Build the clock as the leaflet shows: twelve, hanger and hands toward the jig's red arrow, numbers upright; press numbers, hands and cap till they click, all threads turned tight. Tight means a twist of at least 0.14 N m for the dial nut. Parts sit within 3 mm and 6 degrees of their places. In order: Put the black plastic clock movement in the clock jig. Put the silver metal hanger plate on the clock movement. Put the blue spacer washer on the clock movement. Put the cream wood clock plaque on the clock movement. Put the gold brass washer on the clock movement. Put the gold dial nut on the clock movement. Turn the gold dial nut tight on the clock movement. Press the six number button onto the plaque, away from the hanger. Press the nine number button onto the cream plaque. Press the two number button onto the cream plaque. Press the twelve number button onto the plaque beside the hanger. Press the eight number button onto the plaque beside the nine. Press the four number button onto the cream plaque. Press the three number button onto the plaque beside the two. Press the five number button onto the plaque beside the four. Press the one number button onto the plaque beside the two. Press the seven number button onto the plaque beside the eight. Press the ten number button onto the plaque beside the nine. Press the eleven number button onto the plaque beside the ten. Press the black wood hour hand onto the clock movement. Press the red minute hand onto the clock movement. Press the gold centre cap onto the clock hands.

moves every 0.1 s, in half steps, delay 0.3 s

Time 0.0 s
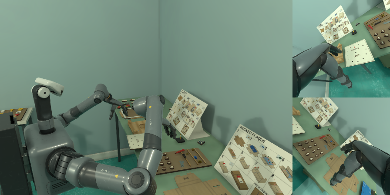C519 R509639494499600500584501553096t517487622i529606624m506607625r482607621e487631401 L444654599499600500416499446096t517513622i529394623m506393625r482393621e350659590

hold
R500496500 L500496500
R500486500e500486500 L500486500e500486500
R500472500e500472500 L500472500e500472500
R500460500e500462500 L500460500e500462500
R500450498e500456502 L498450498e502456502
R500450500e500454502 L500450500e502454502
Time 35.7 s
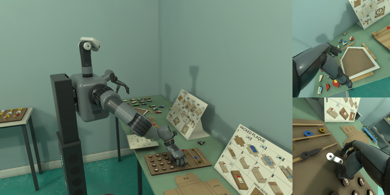C519 R538711536500600500561500421016t517524607i526569609m506544575r487540566e485618486 L435660743500600500409500459096t517513622i529394623m506393625r482393621e347642683

R500494500
R500486500
R500474500
R502464502500496500500
R503468508500484502500
R508482513500468500500
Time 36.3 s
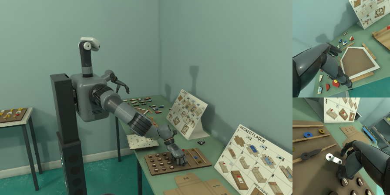C519 R538708536501600500561500421016t517524607i526569609m506544575r487540566e485616486 L435660743500600500409500459096t517513622i529394623m506393625r482393621e347642683

R508496517500460500500
R508504513500464500500
R505512509500476500500
R503520504500490500500
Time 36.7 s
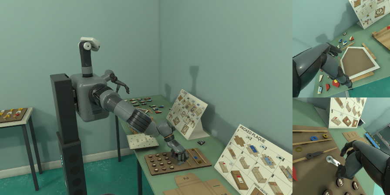C519 R540704539500600500576500434016t517524607i526569609m506544575r487540566e484612484 L435660743500600500409500459096t517513622i529394623m506393625r482393621e347642683

R500520500e505506505
hold
R500502500
hold
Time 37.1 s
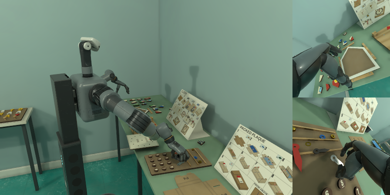C519 R540707540500600500582500443016t517524607i526569609m506544575r487540566e485613484 L435660743500600500409500459096t517513622i529394623m506393625r482393621e347642683

hold
R500478500t500501500
R502452502t500503500i500498500m500500499r500500499
R509422507500498500500t500502500m500500501r500500501
R516406514500492500500t500501500i500499500m500499500
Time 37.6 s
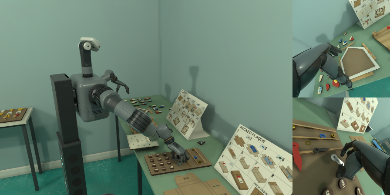C519 R540706540500600500582500443016t517524607i526569609m506544575r487540566e485611484 L435660743500600500409500459096t517513622i529394623m506393625r482393621e347642683

R521424517500470500500t501503499i500497499m500500498r500500499
R523452519498448500500t500499500i500500501m500500499r500501500
R529464520498436500500t500501500i500498500r500500499
R536464525500434500500i500500501m500500502r500500501
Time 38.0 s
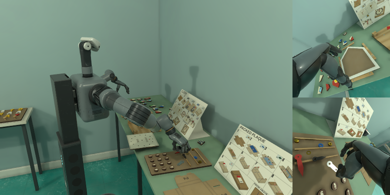C519 R544689542500600500587500452012t517526607i526567608m506544574r487540567e483600481 L435660743500600500409500459096t517513622i529394623m506393625r482393621e347642683

R538464529500434500500i500498499m500500501
R541462531500432500500i500500501
R541462533502432500500i500501500
R541464533502434500500i500501500
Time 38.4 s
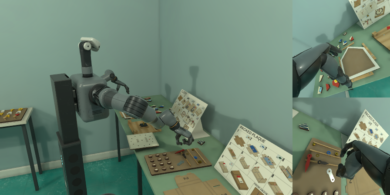C519 R551681548500600499600500498011t517527607i526565609m506544575r487540567e481592480 L435659743500600500409500459096t517513622i529394623m506393625r482393621e347642683

R541464531500434500500
R540466529500436500500
R531472522500438498500
R523480517500438498500
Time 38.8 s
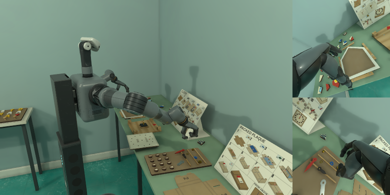C519 R560673555499600500588501547011t517527607i526566609m506544575r487540567e482589481 L435659743500600500409500459096t517513622i529394623m506393625r482393621e347642683

R511490509500438500500
R500500502498436500500
R487510496498432500500
R479516491500432500500e516518514
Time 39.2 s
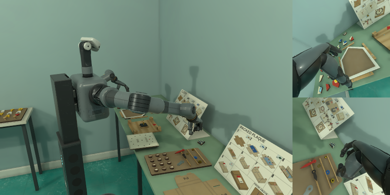C519 R565669558500600500558500582011t517527607i526566609m506544575r487540567e486590485 L435660743500600500409500459096t517513622i529394623m506393625r482393621e347642683

R470524484500432502500
R465528481498432502500
R462532477498432500500
R464534477498434500500
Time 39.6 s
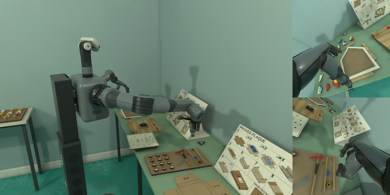C519 R561672557501600500511500599011t517527607i526566609m506544575r487540567e490595488 L435660743500600500409500459096t517513622i529394623m506393625r482393621e347642683

R462534475498434502500
R462532477498432502500
R462532477498432500500
R462534477496432501500
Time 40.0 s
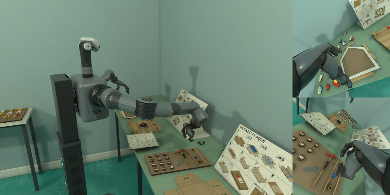C519 R553678552500600501462499592011t517527607i526566609m506544575r487540567e493601491 L435659743500600500409500459096t517513622i529394623m506393625r482393621e347642683

R466534476496432501500e515520522
R471532480496434501500e515514524
R473538483498440500500
R472552484498448500500
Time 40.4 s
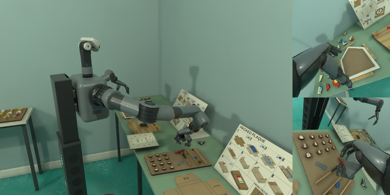C519 R545685548500600501421499562011t517527607i526566609m506544575r487540567e496607495 L435659743500600500409500459096t517513622i529394623m506393625r482393621e347642683

R476568485498466500500
R486576490498486500500
R495568493
R498550498
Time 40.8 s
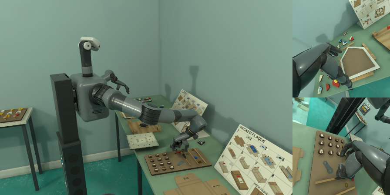C519 R540696545500600501404499529011t517527607i526566609m506544575r487540567e497612498 L435660743500600500409500459096t517513622i529394623m506393625r482393621e347641683

R498528500
R500510500500500498500
hold
hold
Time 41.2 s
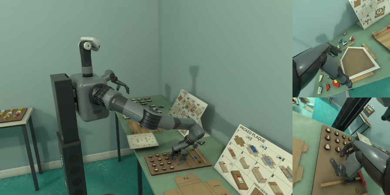C519 R539707544499600500404499527011t517527607i526566609m506544575r487540567e498618501 L435660743500600500409500459096t517513622i529394623m506393625r482393621e347641683

R501504506
R499508510
R499510508
R500512502
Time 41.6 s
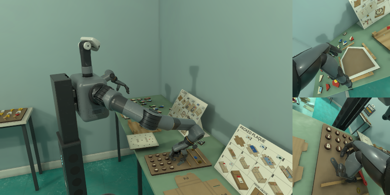C519 R539708544500600500404500527011t517527607i526566609m506544575r487540567e498618502 L435659743500600500409500459096t517513622i529394623m506393625r482393621e347641683

R500514500
R500514498
R500508500
R498506500t500499501
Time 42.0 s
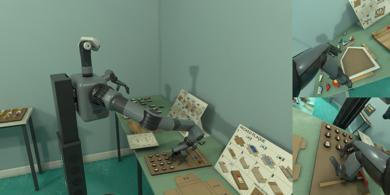C519 R539710545500600500404500527011t517527607i526566609m506544575r487540567e498620503 L435660743500600500409500459096t517513622i529394623m506393625r482393621e347641683

hold
Rt500499502
Rt500501502i500498501
Rt500504501i500495500 L500500500
R498504500
Ri500495500
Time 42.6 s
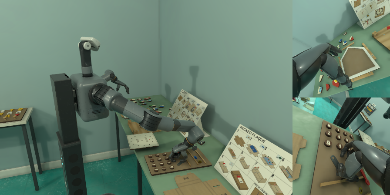C519 R539711545501600500404500528010t518528607i526566609m506544575r487540567e498620503 L435660743500600500409500459096t517513622i529394623m506393625r482393621e347641683

Ri500495500
Ri500495500
Rt500501501i500495500
Rt499502501i499495500
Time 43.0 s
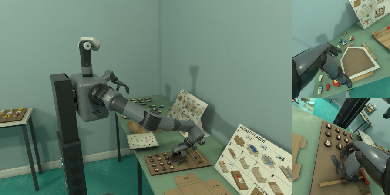C519 R539711545500600500404500527003t518532606i525559609m506544575r487540567e498620503 L435660743500600500409500459096t517513622i529394623m506393625r482393621e347641683

Rt499503501i499495500
Ri500496500
Rt500503501i500497500
R498498500t500503501
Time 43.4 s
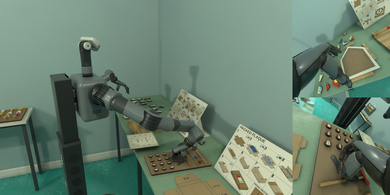C519 R539711545500600500404500528000t517535606i524553609m506544575r487540567e498620503 L435660743500600500409500459096t517513622i529394623m506393625r482393621e347641683

R498492500
R500482498t500504501
R500468498t500504500
R500444500t500500499i500498499e502464484
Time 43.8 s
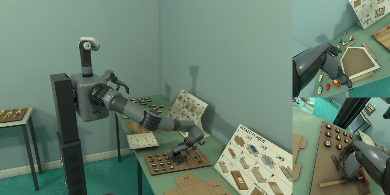C519 R539710545500600500404500527000t517538607i524551609m506544575r487540567e498620503 L435660743500600500409500459096t517513622i529394623m506393625r482393621e347641683

R500424502t501501499i500497498m500500498r500500498
R504422499500510500500m500500497r500500497
R505440495498520500500m500500497r500500497
R509488493500526502500m500500497r500500497 L502500498
